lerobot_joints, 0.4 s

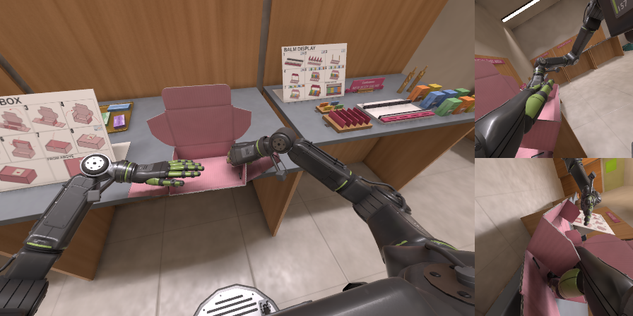R joints 42 40 -43 101 72 -58 -63, 535 -121 870, 53 6 -84, -2 100 6, 0, tips 14 41 123, 20 53 126, 5 52 124, -12 51 121, -28 50 110. L joints 39 34 -32 88 111 -80 -57, 436 92 897, -20 -50 -84, -5 86 -50, 30, tips 55 -104 74, 26 -144 97, 4 -154 102, -17 -145 98, -40 -123 85. Torso joints 384. Base. Camera 98 -18 1355, 68 -16 -71, -23 -97 0
{"right_j1.pos": 42.4, "right_j2.pos": 39.9, "right_j3.pos": -42.7, "right_j4.pos": 100.6, "right_j5.pos": 72.2, "right_j6.pos": -57.7, "right_j7.pos": -63.0, "right_grip.pos": 0, "right_thumb_x.pos": 13.7, "right_thumb_y.pos": 40.8, "right_thumb_z.pos": 123.5, "right_index_x.pos": 19.9, "right_index_y.pos": 52.9, "right_index_z.pos": 125.8, "right_middle_x.pos": 4.9, "right_middle_y.pos": 52.4, "right_middle_z.pos": 123.7, "right_ring_x.pos": -12.2, "right_ring_y.pos": 51.3, "right_ring_z.pos": 121.1, "right_little_x.pos": -28.5, "right_little_y.pos": 50.4, "right_little_z.pos": 109.5, "left_j1.pos": 38.6, "left_j2.pos": 34.2, "left_j3.pos": -32.4, "left_j4.pos": 87.6, "left_j5.pos": 110.8, "left_j6.pos": -80.0, "left_j7.pos": -56.9, "left_grip.pos": 31, "left_thumb_x.pos": 55.5, "left_thumb_y.pos": -104.1, "left_thumb_z.pos": 74.2, "left_index_x.pos": 26.5, "left_index_y.pos": -143.9, "left_index_z.pos": 96.8, "left_middle_x.pos": 3.9, "left_middle_y.pos": -153.6, "left_middle_z.pos": 101.7, "left_ring_x.pos": -17.3, "left_ring_y.pos": -144.6, "left_ring_z.pos": 98.0, "left_little_x.pos": -40.1, "left_little_y.pos": -122.9, "left_little_z.pos": 84.7, "t1.pos": 384.0, "forward.pos": 0.0, "left.pos": 0.0, "turn_left.pos": 0.0}

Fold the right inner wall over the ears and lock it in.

{"right_j1.pos": 41.9, "right_j2.pos": 39.4, "right_j3.pos": -43.4, "right_j4.pos": 98.9, "right_j5.pos": 72.2, "right_j6.pos": -57.8, "right_j7.pos": -63.8, "right_grip.pos": 0, "right_thumb_x.pos": 20.6, "right_thumb_y.pos": 73.0, "right_thumb_z.pos": 106.5, "right_index_x.pos": 19.5, "right_index_y.pos": 32.9, "right_index_z.pos": 116.6, "right_middle_x.pos": 4.9, "right_middle_y.pos": 44.5, "right_middle_z.pos": 119.7, "right_ring_x.pos": -12.4, "right_ring_y.pos": 49.3, "right_ring_z.pos": 119.9, "right_little_x.pos": -27.1, "right_little_y.pos": 48.4, "right_little_z.pos": 108.8, "left_j1.pos": 40.4, "left_j2.pos": 30.7, "left_j3.pos": -33.6, "left_j4.pos": 79.2, "left_j5.pos": 109.7, "left_j6.pos": -81.7, "left_j7.pos": -62.1, "left_grip.pos": 29, "left_thumb_x.pos": 55.9, "left_thumb_y.pos": -103.5, "left_thumb_z.pos": 74.3, "left_index_x.pos": 26.3, "left_index_y.pos": -143.8, "left_index_z.pos": 96.0, "left_middle_x.pos": 3.9, "left_middle_y.pos": -153.7, "left_middle_z.pos": 101.6, "left_ring_x.pos": -17.2, "left_ring_y.pos": -144.7, "left_ring_z.pos": 97.8, "left_little_x.pos": -40.0, "left_little_y.pos": -122.7, "left_little_z.pos": 85.3, "t1.pos": 383.7, "forward.pos": 0.0, "left.pos": 0.0, "turn_left.pos": 0.0}
